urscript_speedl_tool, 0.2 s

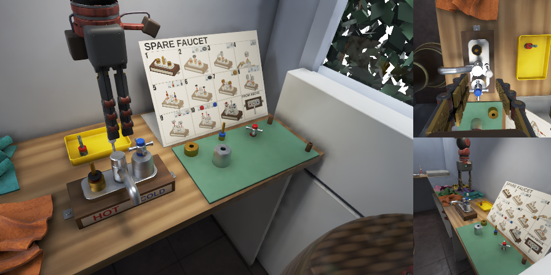R -154 282 393, -1 100 1, -53 -1 85, 51. Camera 1350, 5 62 78, 100 -9 0

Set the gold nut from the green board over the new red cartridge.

speedl(in_tool([-0.228, 0.042, 0.034, 0.00, 0.00, 0.00]), a=5)
rq_move(156)
